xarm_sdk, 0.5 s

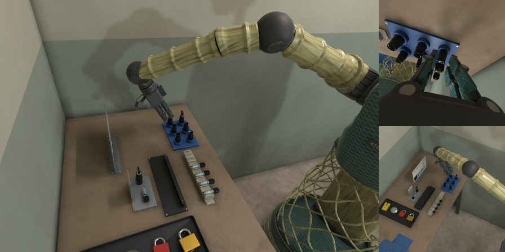R 779 -540 80, -48 7 -87, -10 -99 -2, 27. Base. Camera 1097 240 676, -39 -69 -61, -90 43 9
arm.set_servo_cartesian([779.1, -540.3, 80.4, -178.7, 29.1, -5.0])
arm.set_gripper_position(207)
base.move(0.0, 0.0, 0.0)

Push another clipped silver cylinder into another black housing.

arm.set_servo_cartesian([761.4, -467.3, 104.0, -183.7, 6.5, -5.6])
